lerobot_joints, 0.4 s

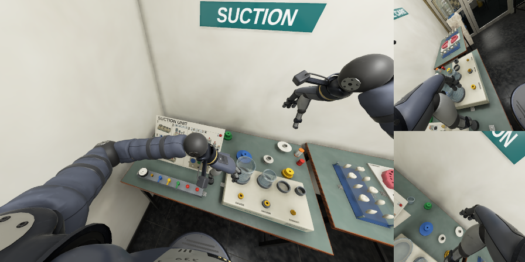R joints 74 53 -52 109 61 -92 45, 563 -254 1229, 0 0 -100, 100 1 0, 96, tips 15 -12 123, 21 106 124, 4 106 125, -13 107 122, -28 104 102. L joints 54 28 -72 122 59 -69 6, 363 -41 1035, 0 0 -100, -19 98 0, 73, tips 15 -3 125, 24 -90 125, 6 -90 125, -10 -40 66, -21 -39 59. Torso joints 828. Base. Camera 128 17 1539, 67 13 -73, 19 -98 0
{"right_j1.pos": 74.2, "right_j2.pos": 53.2, "right_j3.pos": -52.0, "right_j4.pos": 109.3, "right_j5.pos": 60.7, "right_j6.pos": -91.6, "right_j7.pos": 45.1, "right_grip.pos": 100, "right_thumb_x.pos": 15.0, "right_thumb_y.pos": -12.1, "right_thumb_z.pos": 123.1, "right_index_x.pos": 21.1, "right_index_y.pos": 105.7, "right_index_z.pos": 124.2, "right_middle_x.pos": 4.0, "right_middle_y.pos": 106.4, "right_middle_z.pos": 125.3, "right_ring_x.pos": -12.5, "right_ring_y.pos": 106.7, "right_ring_z.pos": 121.6, "right_little_x.pos": -28.2, "right_little_y.pos": 104.4, "right_little_z.pos": 102.2, "left_j1.pos": 53.9, "left_j2.pos": 27.7, "left_j3.pos": -72.0, "left_j4.pos": 122.0, "left_j5.pos": 58.5, "left_j6.pos": -68.7, "left_j7.pos": 6.3, "left_grip.pos": 76, "left_thumb_x.pos": 15.3, "left_thumb_y.pos": -2.6, "left_thumb_z.pos": 124.6, "left_index_x.pos": 23.8, "left_index_y.pos": -90.5, "left_index_z.pos": 125.4, "left_middle_x.pos": 6.0, "left_middle_y.pos": -90.4, "left_middle_z.pos": 125.3, "left_ring_x.pos": -9.9, "left_ring_y.pos": -40.3, "left_ring_z.pos": 65.9, "left_little_x.pos": -21.4, "left_little_y.pos": -38.6, "left_little_z.pos": 59.5, "t1.pos": 827.8, "forward.pos": 0.0, "left.pos": 0.0, "turn_left.pos": 0.0}

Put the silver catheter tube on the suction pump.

{"right_j1.pos": 74.0, "right_j2.pos": 53.4, "right_j3.pos": -51.9, "right_j4.pos": 108.8, "right_j5.pos": 60.8, "right_j6.pos": -91.1, "right_j7.pos": 44.6, "right_grip.pos": 100, "right_thumb_x.pos": 14.9, "right_thumb_y.pos": -12.0, "right_thumb_z.pos": 123.1, "right_index_x.pos": 21.1, "right_index_y.pos": 105.6, "right_index_z.pos": 124.3, "right_middle_x.pos": 3.9, "right_middle_y.pos": 106.3, "right_middle_z.pos": 125.3, "right_ring_x.pos": -12.6, "right_ring_y.pos": 106.7, "right_ring_z.pos": 121.6, "right_little_x.pos": -28.2, "right_little_y.pos": 104.3, "right_little_z.pos": 102.2, "left_j1.pos": 54.0, "left_j2.pos": 27.3, "left_j3.pos": -72.0, "left_j4.pos": 121.4, "left_j5.pos": 58.6, "left_j6.pos": -68.7, "left_j7.pos": 6.1, "left_grip.pos": 76, "left_thumb_x.pos": 15.4, "left_thumb_y.pos": -3.2, "left_thumb_z.pos": 124.5, "left_index_x.pos": 23.8, "left_index_y.pos": -90.7, "left_index_z.pos": 125.4, "left_middle_x.pos": 6.0, "left_middle_y.pos": -90.7, "left_middle_z.pos": 125.3, "left_ring_x.pos": -10.0, "left_ring_y.pos": -40.5, "left_ring_z.pos": 65.4, "left_little_x.pos": -21.3, "left_little_y.pos": -39.2, "left_little_z.pos": 59.3, "t1.pos": 827.8, "forward.pos": -45.6, "left.pos": -2.7, "turn_left.pos": 6.9}
